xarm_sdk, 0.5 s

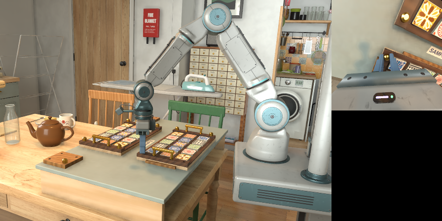R 510 78 152, 0 0 -100, 28 -96 0, 17. Base. Camera 201 1093 556, 21 -95 -23, -97 -23 4
arm.set_servo_cartesian([510.0, 78.2, 151.8, 179.9, 0.3, 16.0])
arm.set_gripper_position(128)
base.move(0.0, 0.0, 0.0)

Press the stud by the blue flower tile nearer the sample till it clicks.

arm.set_servo_cartesian([510.1, 78.3, 151.7, 179.9, 0.2, 16.0])
arm.set_gripper_position(198)
